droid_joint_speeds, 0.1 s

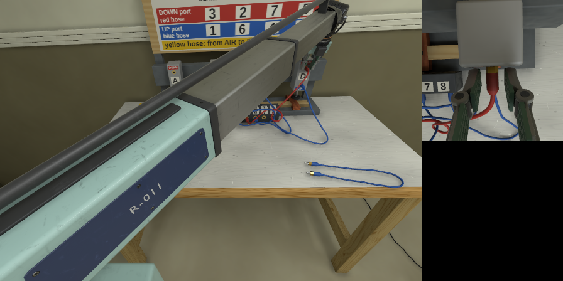R joints 39 96 273 273 16 -76 -39, 925 -629 253, 42 0 -91, -1 -100 0, 28. Torso joints 715. Base. Camera 27 -236 563, 78 4 -62, 2 -100 -5

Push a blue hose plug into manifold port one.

[0.09, 0.13, -0.029, -0.029, 0.11, -0.23, -0.31, 0.67, 0.000, 0.000, 0.000, 0.00]
